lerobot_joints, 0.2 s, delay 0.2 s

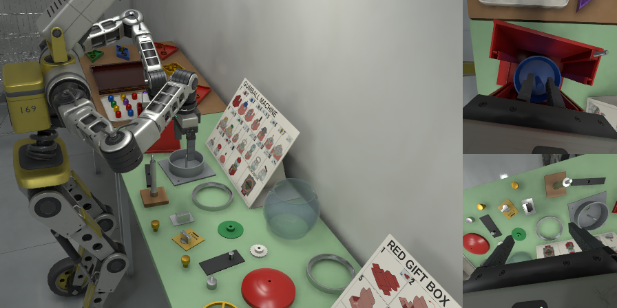R joints 103 78 -84 121 -78 104 -136, 340 -330 242, 0 0 -100, 0 100 0, 110. L joints 103 17 -115 110 -90 86 -12, 372 96 101, 8 34 -94, 98 -22 0, 26. Torso joints 400. Base. Camera -40 -1518 1024, 34 77 -54, 92 -38 5
{"right_j1.pos": 103.1, "right_j2.pos": 78.4, "right_j3.pos": -84.2, "right_j4.pos": 120.9, "right_j5.pos": -77.8, "right_j6.pos": 104.4, "right_j7.pos": -135.8, "right_grip.pos": 100, "left_j1.pos": 102.6, "left_j2.pos": 16.7, "left_j3.pos": -114.5, "left_j4.pos": 110.2, "left_j5.pos": -89.8, "left_j6.pos": 86.4, "left_j7.pos": -11.8, "left_grip.pos": 24, "t1.pos": 400.4, "forward.pos": 0.0, "left.pos": 0.0, "turn_left.pos": 0.0}

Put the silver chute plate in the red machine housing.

{"right_j1.pos": 101.5, "right_j2.pos": 78.1, "right_j3.pos": -85.5, "right_j4.pos": 123.8, "right_j5.pos": -82.5, "right_j6.pos": 104.5, "right_j7.pos": -122.8, "right_grip.pos": 54, "left_j1.pos": 106.8, "left_j2.pos": 18.5, "left_j3.pos": -111.0, "left_j4.pos": 111.8, "left_j5.pos": -85.3, "left_j6.pos": 89.8, "left_j7.pos": -13.3, "left_grip.pos": 24, "t1.pos": 400.5, "forward.pos": -0.1, "left.pos": 0.0, "turn_left.pos": 0.0}
